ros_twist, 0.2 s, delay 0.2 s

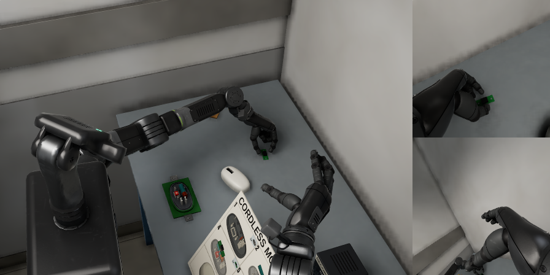R 440 -34 507, -5 98 -20, 90 14 42, 96, tips 15 -12 123, 21 106 124, 4 106 125, -13 107 122, -28 104 102. L 588 457 23, -2 -38 -93, -100 7 -1, 14, tips 15 -27 124, 15 -67 126, 6 -44 74, -10 -40 66, -21 -39 59. Base. Camera 114 -647 1300, 17 68 -72, 97 -24 0

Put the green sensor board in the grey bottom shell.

right_twist: {linear: {x: 0.000, y: 0.000, z: 0.000}, angular: {x: 0.00, y: 0.00, z: 0.00}}
right_gripper: {position: 0.096}
right_thumb: {thumb_x: 0.000, thumb_y: 0.000, thumb_z: 0.000}
right_index: {index_x: 0.000, index_y: 0.000, index_z: 0.000}
right_middle: {middle_x: 0.000, middle_y: 0.000, middle_z: 0.000}
right_ring: {ring_x: 0.000, ring_y: 0.000, ring_z: 0.000}
right_little: {little_x: 0.000, little_y: 0.000, little_z: 0.000}
left_twist: {linear: {x: 0.000, y: -0.002, z: -0.009}, angular: {x: 0.00, y: 0.00, z: 0.00}}
left_gripper: {position: 0.014}
left_thumb: {thumb_x: 0.000, thumb_y: 0.000, thumb_z: 0.000}
left_index: {index_x: 0.000, index_y: 0.000, index_z: 0.000}
left_middle: {middle_x: 0.000, middle_y: 0.000, middle_z: 0.000}
left_ring: {ring_x: 0.000, ring_y: 0.000, ring_z: 0.000}
left_little: {little_x: 0.000, little_y: 0.000, little_z: 0.000}
cmd_vel: {linear: {x: 0.000, y: 0.000}, angular: {z: 0.00}}
